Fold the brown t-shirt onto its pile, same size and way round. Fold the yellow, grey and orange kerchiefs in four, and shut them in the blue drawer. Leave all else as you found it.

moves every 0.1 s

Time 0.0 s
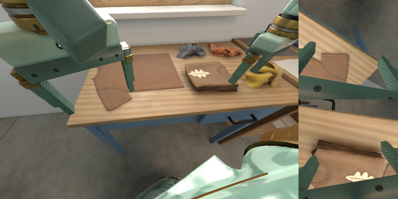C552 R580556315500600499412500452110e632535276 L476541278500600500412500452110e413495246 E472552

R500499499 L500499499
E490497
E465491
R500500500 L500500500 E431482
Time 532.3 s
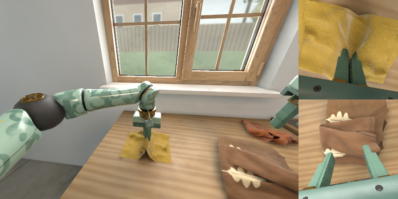C523 R591543299503597525599500487051e627518233 L497588333500600499401500511003e433533300 E509523

L500478499
L500478499
L500478499
L500478499
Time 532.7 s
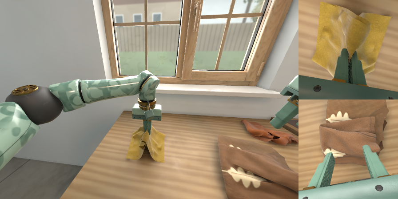C523 R591543299503597525599500487051e627518233 L497579333500600499401500511003e434528299 E509523

L499478499
L499478498
L500477498
L500478498
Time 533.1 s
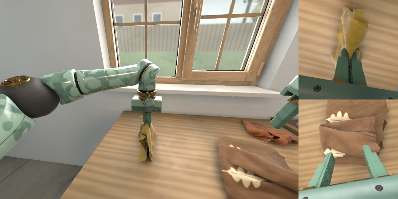C523 R591543299503597525599500487051e627518233 L497569332500600499401500511003e435522297 E509523

L500478498
L499478497
L499478497
L499478497
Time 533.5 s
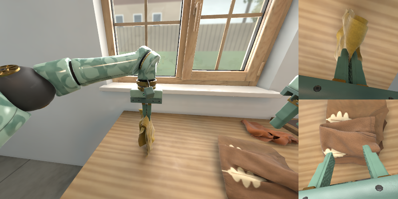C523 R591543299503597525599500487051e627518233 L497560331500600499401500511003e436517295 E509523

L500481498
L500483498
L500487498
L499491498
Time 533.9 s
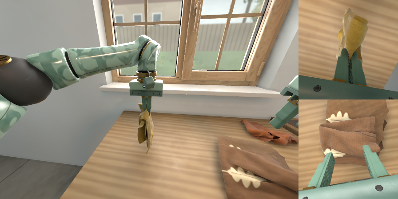C523 R591543299503597525599500487051e627518233 L497553331500600499401500511003e437513293 E509523

L499495499
L500498499
hold
hold
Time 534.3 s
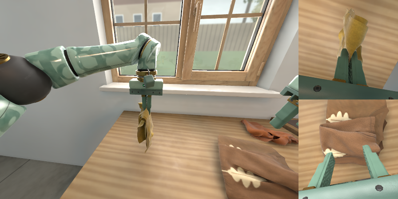C523 R591543299503597525599500487051e627518233 L497553331500600499401500511003e438512293 E509523

hold
hold
hold
hold
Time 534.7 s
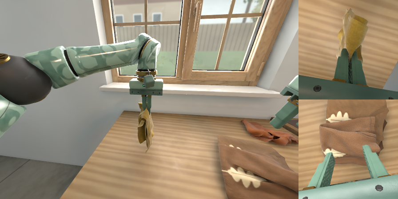C523 R591543299503597525599500487051e627518233 L497553331500600499401500511003e438512293 E509523

hold
hold
hold
hold
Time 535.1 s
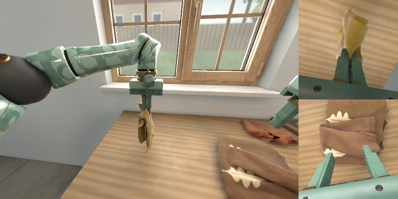C523 R591543299503597525599500487051e627518233 L497553331500600499401500511003e438512293 E509523

hold
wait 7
R503499498 L502498498500499499500
R508499497 L505496497500497498500
R513499496500500499500 L509493495501495497500
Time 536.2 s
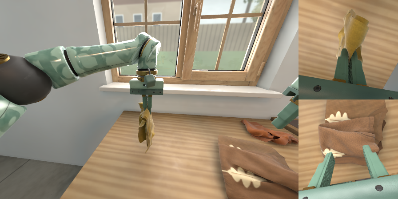C523 R592543299503597525599500487051e628518232 L497552330501600499400501510003e438512293 E509523

R518499496 L512491493501493496500
R522499495 L515490492501491495500
R525499494501501499500 L516489491501490495500
R525499493 L517488491502490494500
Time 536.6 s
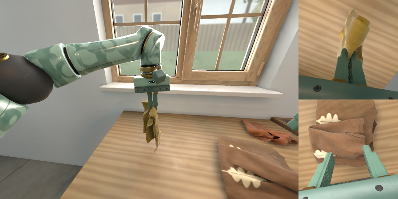C523 R601543297504597525599499487051e630521228 L504548327507600502400507497003e439512293 E509523

R525499493 L517488491502490494500e504503502
R525499494500500499500 L517488491502490494500
R527500494500500498500 L518489491501490494500
R527499493 L518488491501490494500
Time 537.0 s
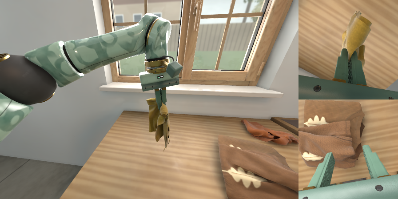C523 R612543294506597525599497487051e633525223 L511543324515599506403516483003e441512293 E509523

R526498493 L517488491502490494500
R525499494501501499500 L517488491502490493500
R525499494501501498500 L517488491502490493500
R526499494 L517488491501490494500
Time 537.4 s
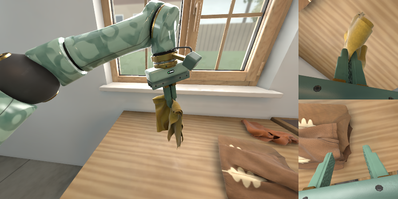C523 R623543292507596526599496486051e634528220 L519539321523597512408526469003e443512293 E509523

R526499494 L517487491502490494500
R526500493500500499500 L517488492502490494500
R525499493 L517488491502490494500
R526499494500501498500 L517488491501490494500
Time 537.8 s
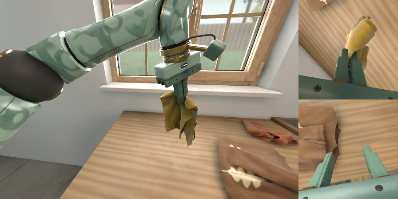C523 R634543289508596526599495486051e635531217 L526534318529594518416534457003e446510292 E509523

R526499494 L517488491501490494500
R523499495501500499500 L515489493502491495500
R520499495501500499500 L513490494502492495500
R515499496 L509492494501494496500
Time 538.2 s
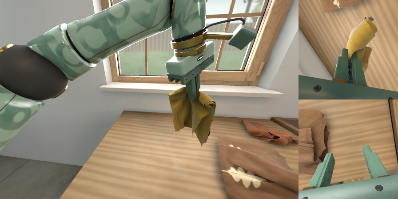C523 R644543287510596527599494485051e636533216 L533529315533591524425541448003e450509290 E509523

R510499497 L506495496501496497500
L503497498
hold
hold
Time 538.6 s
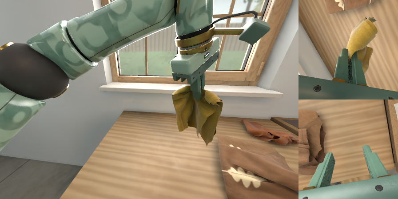C523 R647543287510596526599494485051e636533215 L535528314534590526428543445003e451508290 E509523

hold
hold
R500499499
hold
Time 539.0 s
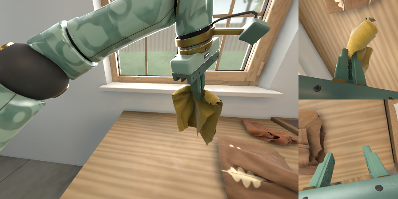C523 R647543287510596526599493485051e636533215 L535528314535590526428543445003e451508290 E509523

hold
hold
hold
hold
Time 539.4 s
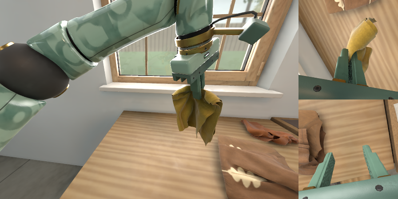C523 R647543287510596526599493485051e636533215 L535528314535590526428543445003e451508290 E509523

hold
hold
B500500498
B499499491
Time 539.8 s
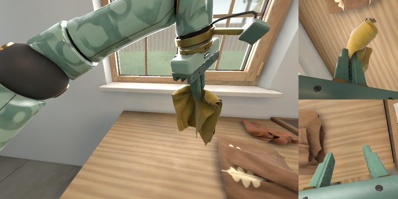C523 R647543287510596526599493485051e636533216 L535528314535590526428543445003e451508290 E509523

B497499479
B495498467
B494498456
B493497447
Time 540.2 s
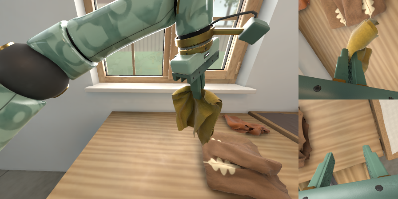C523 R647543287511596526599493485051e636533215 L535528314535590526428543445003e451508290 E509523

B492497438
R500500499 B491496431
B490496425
B489496421
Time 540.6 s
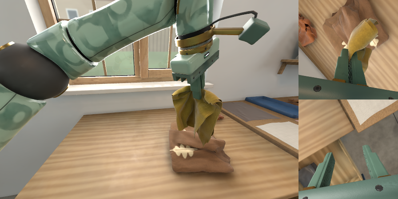C523 R647543287510596526599493485051e635533220 L535528314534590526428543445003e448508289 E509523

B488496418
B489496419
B489496421
B490496424
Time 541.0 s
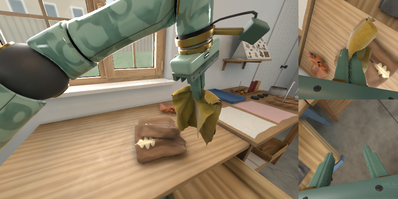C523 R647543287510596526599494485051e635533220 L535528314534590526428543445003e448508289 E509523

B490496429
B491496436
B492497444
B494498454
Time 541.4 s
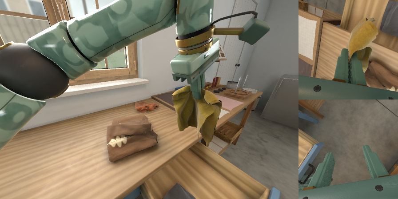C523 R647543287510596527599494485051e636533215 L535528314534590526428543445003e451508290 E509523

B496498465
B497498476
B498499488
hold
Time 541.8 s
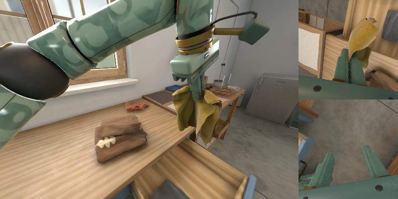C523 R647543287510596527599494485051e636533216 L535528314534590526428543445003e451508290 E509523

hold
hold
hold
hold
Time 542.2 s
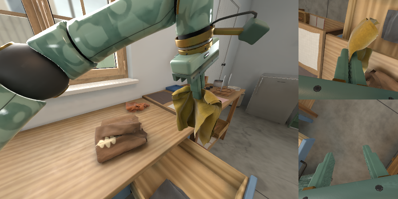C523 R647543287510596526599493485051e636533215 L535528314535590526428543445003e451508290 E509523

hold
hold
hold
hold
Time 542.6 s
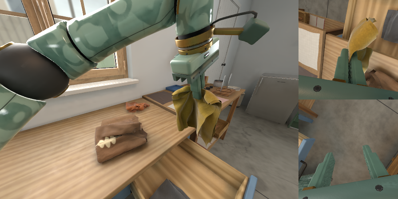C523 R647543287510596526599493485051e636533215 L535528314535590526429543445003e451508290 E509523

E496507
E482529
E464558
E450580
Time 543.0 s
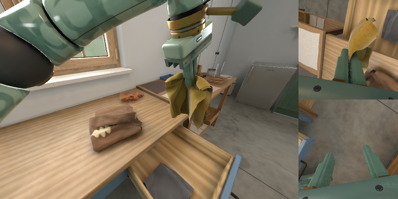C530 R641539299508596527600493493051e636529227 L527524317532590529433543439003e446505286 E504531

E448583
E461562
hold
hold
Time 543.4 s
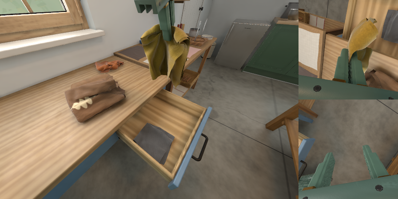C545 R628533322504596528599493509051e634523250 L512518322527590534443543430003e437498278 E495545

hold
hold
hold
hold
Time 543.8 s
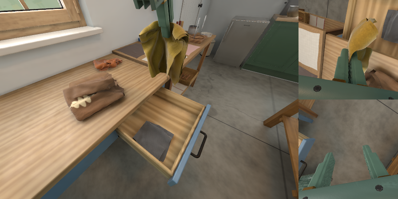C546 R627533323504596528599493510051e634523251 L511518322527590534444543429003e436498278 E494546

hold
L502501501
L505502504501500499500
L509505507502500498500
L512506509503500498500
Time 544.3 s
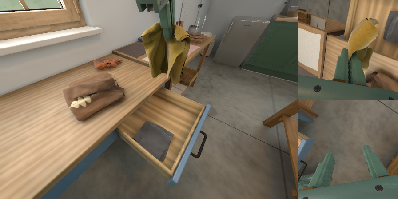C546 R627533323504596528599493510051e634523251 L513519324528589535445545430003e438499279 E494546

L514508511503500497500
L516510513503499497500
L516511513503499497500
L516511513504500497500
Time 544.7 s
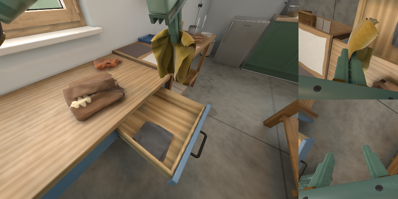C546 R627533323504596528599493510051e634523251 L520523329531587539447549431003e442503281 E494546

L516511513504500497500
L515511513504500497500
L515512513504499497500
L515512512503500496500
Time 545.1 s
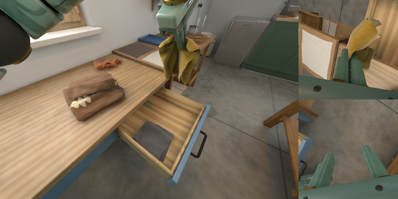C546 R627533323504596528599493510051e634523251 L526528335534583543450555434003e446507283 E494546

L515513512503500496500
L514512512504500497500
L514513511504499497500
L514513511503499497500
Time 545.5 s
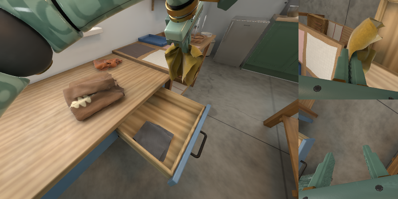C546 R627533323504596528599493510051e634523251 L532534340538580547452560436003e450513285 E494546

L514513511503500497500
L514513511504500497500
L513513511504500497500
L514514512504500496500
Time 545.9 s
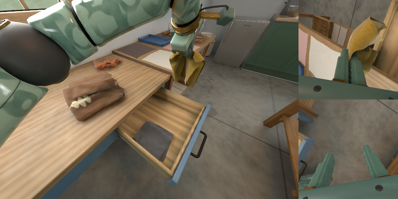C546 R627533323504596528599493510051e634523251 L538540345541576550455565439003e454518286 E494546

L515514513504500496500
L515515512504500497500
L515515512505499497500
L515516512505500497500
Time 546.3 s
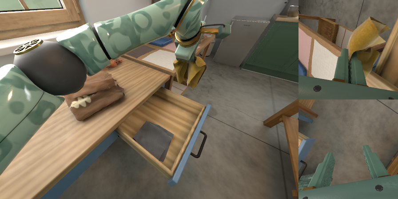C546 R627533323504596528599493510051e634523251 L544546351544571555458570442003e459524286 E494546

L514516512504500497500
L513516511504500496500
L512517510504500496500
L510517509504500497500
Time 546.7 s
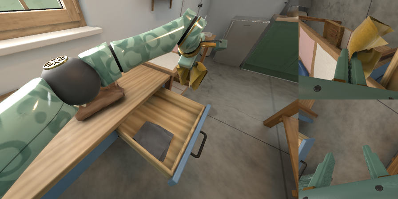C546 R627533323504596528599493510051e634523251 L550554356547566558462575446003e464530286 E494546

L507517506504500497500e504519501
L505517504504500497500
L502519502503500497500
L501520501
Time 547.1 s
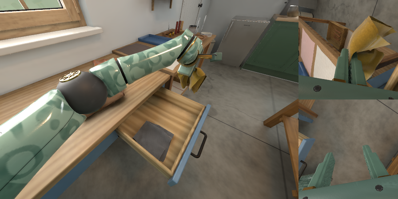C546 R627533323504596528599493510051e634523251 L552562358550561561464579450003e465538286 E494546

L500522499501500499500
L500523499
L499524499
L500523500
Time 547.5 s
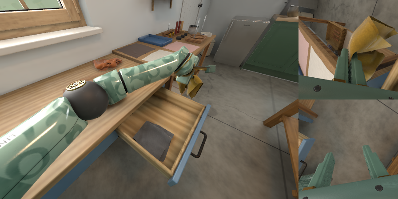C546 R627533323504596528599493510051e634523251 L553572358550560562465580451003e464544286 E494546

L499522499500499501500
L499521498499499501500
L496519494498500502500e496503501
L492520490497500502500e491501503
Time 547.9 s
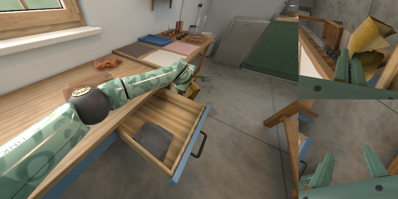C546 R627533323504596528599493510051e634523251 L552580358549562562465579449003e464547286 E494546

L489518487497500503500e486502503
L489516484496500503500
L488513483496500503500
L488511484497500503500
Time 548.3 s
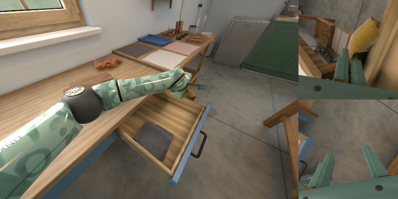C546 R627533323504596528599493510051e634523251 L547588351546567558461574445003e458549287 E494546

L487509484497501503500
L489506485
L492504488498500501500
L494502492
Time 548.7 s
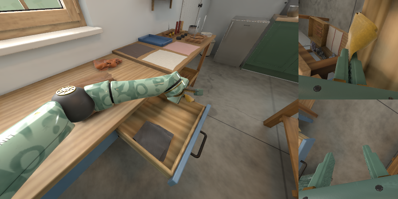C546 R627533323504596528599493510051e634523251 L543592345545570555459571443003e452549288 E494546

L497500495499500501500
hold
L500499499
hold
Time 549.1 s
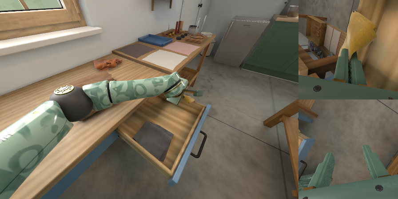C546 R627533323504596528599493510051e634523251 L542592344544571555458570442003e451548288 E494546

hold
hold
hold
Le500491501
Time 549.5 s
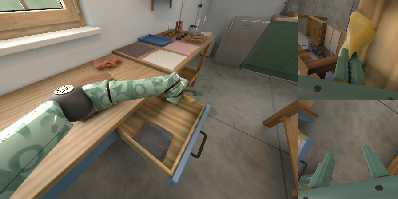C546 R627533323504596528599493510051e634523251 L542592344544571555458570442003e451548288 E494546

Le502479502
Le504471502
L500499499e505469500
Le508470499
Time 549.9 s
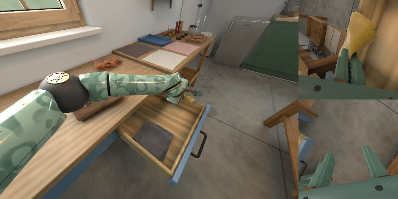C546 R627533323504596528599493510051e634523251 L542592344544571555458570442003e452538289 E494546

Le507477498
hold
hold
hold
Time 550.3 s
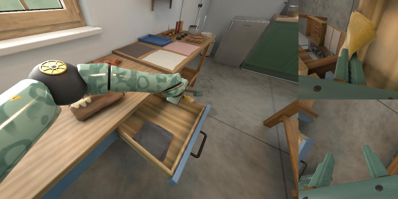C546 R627533323504596528599493510051e634523251 L542592344544571555458570442003e454532288 E494546

hold
L499502499
L498505498
L497510496500500501500
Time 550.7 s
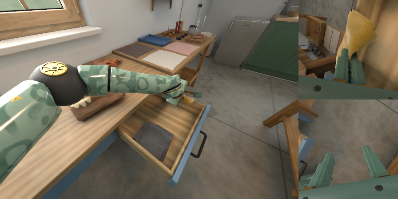C546 R627533323504596528599493510051e634523251 L542594344544571554458570442003e454533289 E494546

L496513494
L495515492499500501500
L493517492498500501500
L493517490498500502500
